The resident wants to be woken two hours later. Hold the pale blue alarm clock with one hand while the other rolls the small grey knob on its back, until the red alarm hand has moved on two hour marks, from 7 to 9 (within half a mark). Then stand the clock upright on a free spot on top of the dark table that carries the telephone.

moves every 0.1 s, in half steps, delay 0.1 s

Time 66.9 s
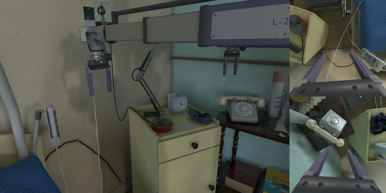C517 R627558544500600500401500489062e630496519 L451558456500600500430500429080e469496438

R392498501500562500500
R390498499500562500500
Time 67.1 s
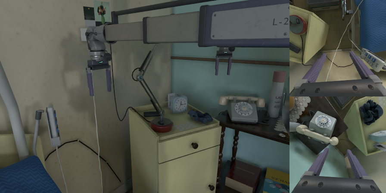C517 R616558545501600500401501511062e620496520 L451558455500600500430500429080e469496438

R388498494500562502500
R390498491500562502500
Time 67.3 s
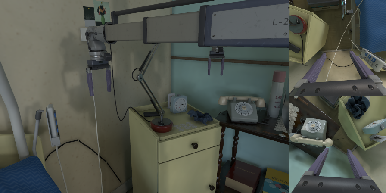C517 R605558544501600500405501532062e610496520 L451558455500600500430500429080e469496438

R391498487500562502500
R391498483500562500500
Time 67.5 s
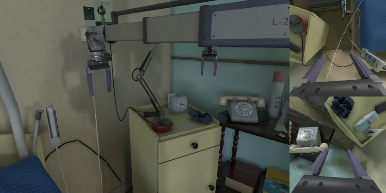C517 R593558543500600500415500552062e601496519 L451558455500600500430500429080e469496438

R393498479502560500500
R394498475502560500500
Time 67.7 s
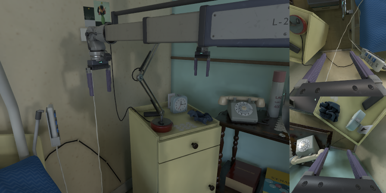C517 R579558540501600500432500573062e591496517 L451558456500600500430500429080e469496438

R396498471500560502500
R396498469500560502500
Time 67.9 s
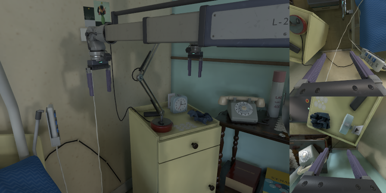C517 R571558538501600500444500583062e582496515 L451558455500600500430500429080e469496438

R422498475500544502500
R463498487500522500500
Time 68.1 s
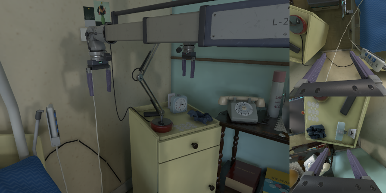C517 R562558535500600500459500591062e574496513 L451558455500600500430500429080e469496438

hold
hold
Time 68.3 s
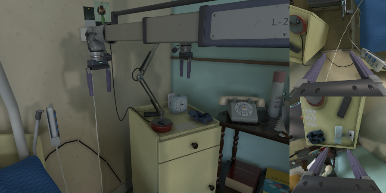C517 R561558535501600500462500593062e573496513 L451558456500600500430500429080e469496438

hold
L500500498
R500508498e502510500 L500508498e500510500
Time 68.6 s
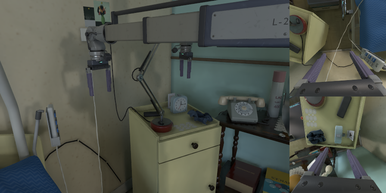C517 R561558535500600500462500593062e573496513 L451558455500600500430500429080e468496438

R500524498e502526500 L500524500e500526500
R500542498e502540500 L500542500e500540500
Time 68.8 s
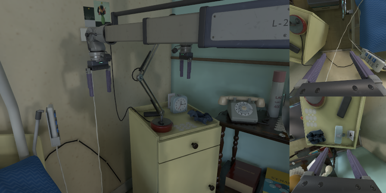C517 R561561535500600500462500593062e573498513 L451561455500600500430500429080e468498438

R500552500e502546500 L500552500e500546500
R502560500e502548500 L502560498e500548500
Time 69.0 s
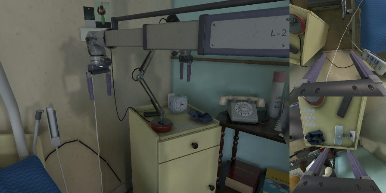C517 R561567535500600500462500593062e573503513 L450567456500600500430500429080e468503438

R502556498e502546500 L502556498e500546500
R502556498e502546498 L500556498e500546500
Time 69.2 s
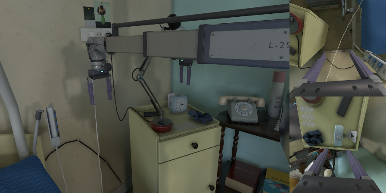C517 R561572535500600500462500593062e573508513 L451572456500600500430500429080e469508438

R500554498e500546500 L500554498e500546500
R500544498e500546500 L500544498e500546500
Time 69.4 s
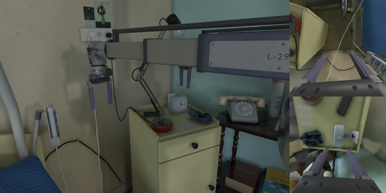C517 R561576535500600500462500593062e573513513 L450576455500600500430500429080e468513438

R500526498e500528500 L500526498e500528500
hold
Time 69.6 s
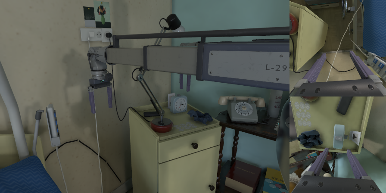C517 R561580535500600500462500593062e573517513 L450580456500600500430500429080e468517438

hold
hold
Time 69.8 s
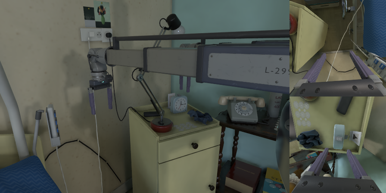C517 R561579535500600500462500593062e573516513 L450579455500600500430500429080e468516438

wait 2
R500504500e502506500 L502504500e500506500
R500518500e502520500 L502518500e500520500
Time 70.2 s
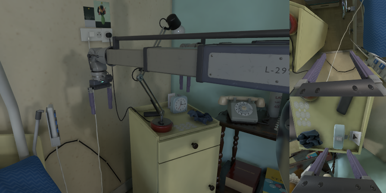C517 R561580535500600500462500592062e573517513 L450580455500600500430500429080e468517438

R500536498e502536500 L502536500e500536500
R500550498e502546498 L500550498e500546500
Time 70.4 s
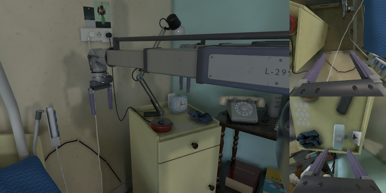C517 R561582535500600500462500592062e573520513 L451582456500600500430500429080e468520438

R500558498e502548500 L500558498e500548500
R500558498e502546500 L500558498e500546500
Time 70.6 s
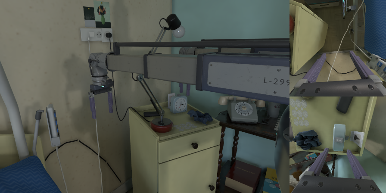C517 R561587535500600500462500593062e573525513 L451587456500600500430500429080e468525438

R502558498e502546500 L500558498e500546500
R502550500e502546500 L500550498e500546500
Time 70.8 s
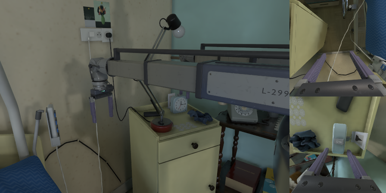C517 R561593535500600500462500592062e573530513 L451593456500600500430500429080e468530438

R500536500e502538500 L500536498e500538500
hold
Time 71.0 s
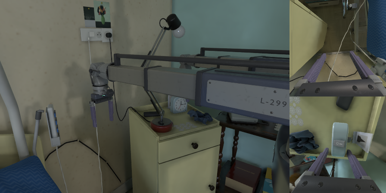C517 R561598535500600500462500592062e573535513 L450598455500600500430500429080e468535438

hold
hold
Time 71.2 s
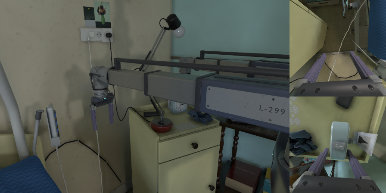C517 R561598535500600500462500593062e573535513 L450598455500600500430500429080e468535438

R496496498500500500460
R494498497500500500460
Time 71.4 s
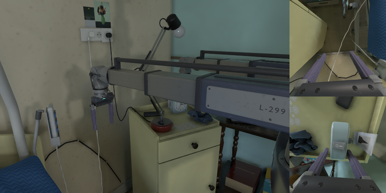C517 R561598535500600500462500593062e573535513 L451598455500600500430500429080e468535438

R494498497500500500460
hold
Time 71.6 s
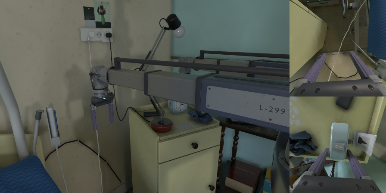C517 R560598535500600500462500593062e572535513 L450598455500600500430500429080e468535438

hold
hold
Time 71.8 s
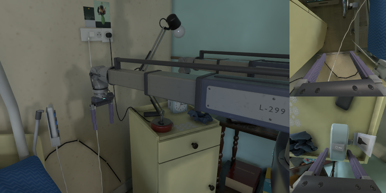C517 R560598535500600500462500593062e572535513 L450598455500600500430500429080e468535438

hold
R500498498500500500460
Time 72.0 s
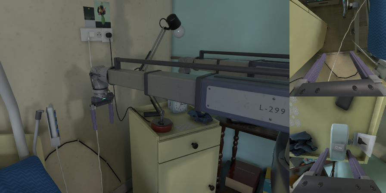C517 R560598535500600500462500593050e572535513 L450598455500600500430500429080e468535438

R500498498500500500460
R500498498500500500490
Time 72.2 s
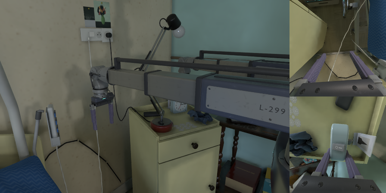C517 R560598535500600500462500593040e572535513 L450598455500600500430500429080e468535438

R502498498500500500490
R502498498500500500490
hold
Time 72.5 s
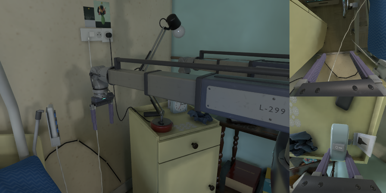C517 R560598535500600500462500593040e572535513 L450598455500600500430500429080e468535438

R500494498 L500494500
R500482498e500486500 L500482500e500486500
R500466498e502470500 L502466498e500470500
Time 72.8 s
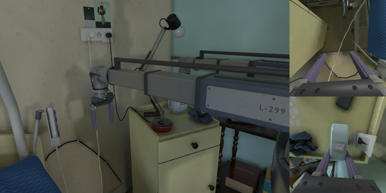C517 R560598534501600500462500593040e572534513 L450598456500600500430500429080e468534438

R500450498e502458500 L502450498e502458498
R500438498e502454500 L502440498e500454500
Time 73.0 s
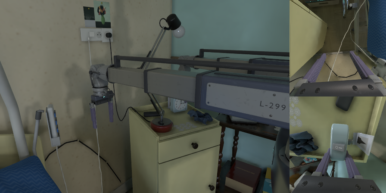C517 R560593534501600500462501593040e572530513 L451593456500600500430500429080e468530438

R500436500e502452500 L500438498e500452500
R500436500e502454500 L500436498e500454500
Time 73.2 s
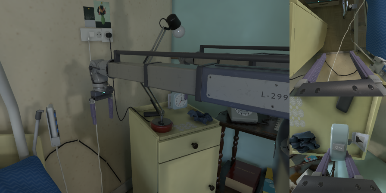C517 R560589534501600500462501593040e572525513 L451589456500600500430500429080e469525438

R500436498e502454498 L500438498e500454500
R502438498e502454498 L500438498e500454500
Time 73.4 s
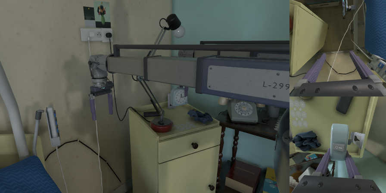C517 R560584535501600500462501593040e572520513 L451584456500600500430500429080e468520438

R502438498e502454498 L500438498e500454500
R500442498e502454498 L500444498e500454500
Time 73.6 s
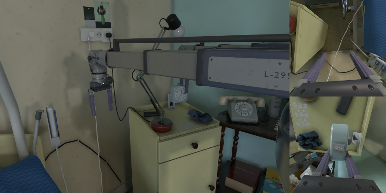C517 R560579535501600500462501593040e572515513 L450579455500600500430500429080e468515438

R500456498e502460498 L502456498e500460500
R500474498
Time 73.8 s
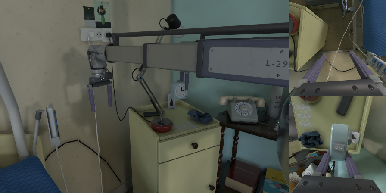C517 R560573534501600500462500593040e572510513 L450573455500600500430500429080e468510438

hold
L500500500
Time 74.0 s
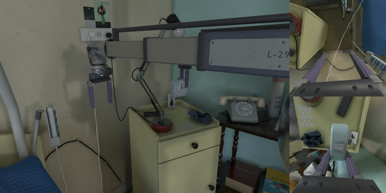C517 R560572534501600500462500593040e572509513 L451572455500600500430500429080e469509438

hold
hold
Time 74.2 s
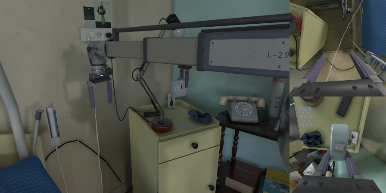C517 R560572535501600500462500593040e572509513 L451572456500600500430500429080e468509438

hold
R494496479503480512500 L541496469509498487460
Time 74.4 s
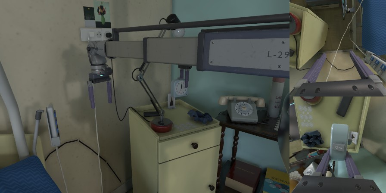C517 R560572535501600500462500593040e572509513 L451572456500600500430500429080e468509438

R487494461506460523500 L581494443517494471460
R489490447508450527500 L605486427521492464460
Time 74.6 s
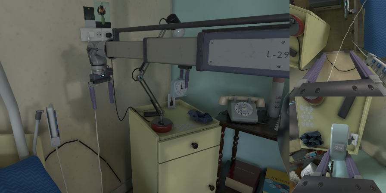C517 R558572531493600501450496587040e575509508 L458572450509599505432510428080e471509430

R489488445510452527500 L606478435521492464500
R489486445510452525500 L607474443521494466460
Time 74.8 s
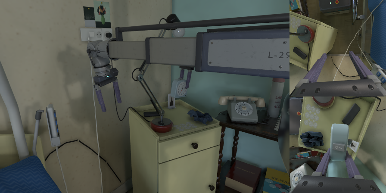C517 R557571525483599502437488576040e580509502 L469570444521597514436524427068e475509419

R491486443512452525500 L607470449521494468460
R495482437514450525500 L610466453521494470464
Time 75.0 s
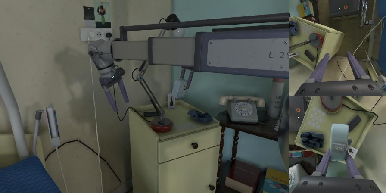C517 R556570520474597503426479564040e584509496 L480567439532592521441537428050e480509409

R500480432514450525500 L612464461519494469500
R501478424514448523500 L616462476515494471500
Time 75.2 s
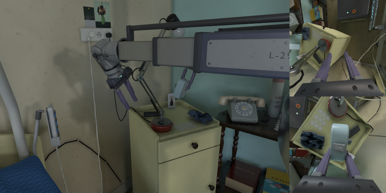C517 R556568513465594502418469548040e590510489 L492564435540587529447548430032e486510401

R501478422514450523500 L617462492512494473500
R499476422514452523500 L618464510510494475500
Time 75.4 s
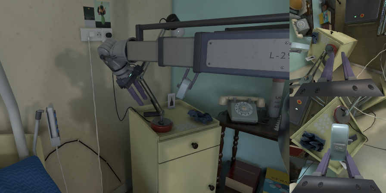C517 R556566505458591500414460531040e594510482 L504561434548581534454556431023e494510397

R499476422514452523500 L614464524508494475500
R499474420514452521500 L611464538506494474500
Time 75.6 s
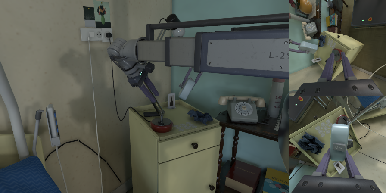C517 R556564495449586496414450510040e598510476 L519556437555574538462563432023e501510396

R499474418516454523500 L608464547504492474500
R501472420516454523500 L604462555502490474500
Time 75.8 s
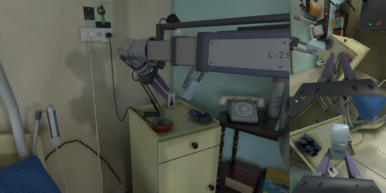C517 R556561486443582492418443493040e602510470 L530553442560569540470566432023e508510399

R503470418518454524500 L599462561500490472500
R505468418520454526500 L599458563498490472500
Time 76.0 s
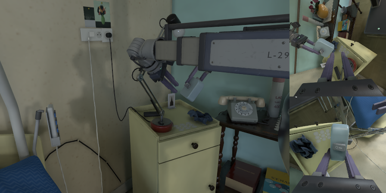C517 R557558478438577487426437476040e605510465 L540549449565563542479569430023e514510402

R505468422520458524500 L591460560496490472500
R504478450513474515500 L559472537498494482500
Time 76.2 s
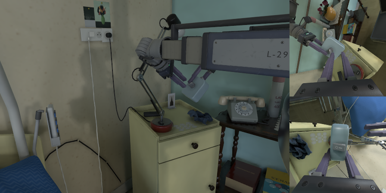C517 R557556472435574484434434465040e609510459 L547546454568559543486569429023e520510407

L523486514
R498498498500498502500
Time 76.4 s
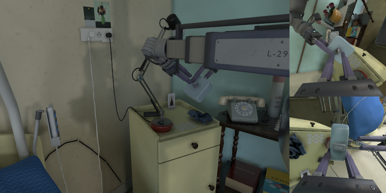C517 R557555470433572483437433461040e610509457 L550545456570557544489569429023e521509408

hold
R500498500
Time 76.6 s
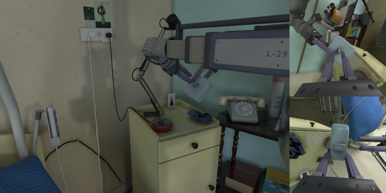C517 R557555470433572483437433460040e610509458 L550545455570556544489569429023e521509408

hold
hold
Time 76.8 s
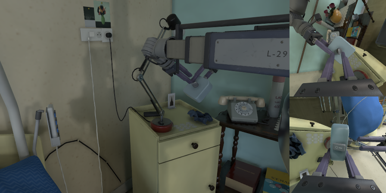C517 R557555470433572483437433460040e610509458 L550545455570556544489569429023e521509408

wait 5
L512512505494498503500
L525524512489496509500
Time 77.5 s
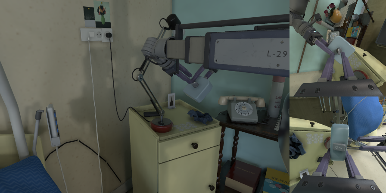C517 R557555470433572483437433460040e610509458 L550545456570557544488569429023e522509409

L527526514489496511500
L521522512493498511500
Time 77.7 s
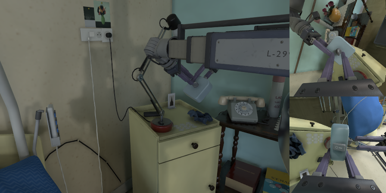C517 R557555470433572483437433460040e610509458 L553548457567561542487565425023e526509411

L513516507495500510500
L512512505496500506500
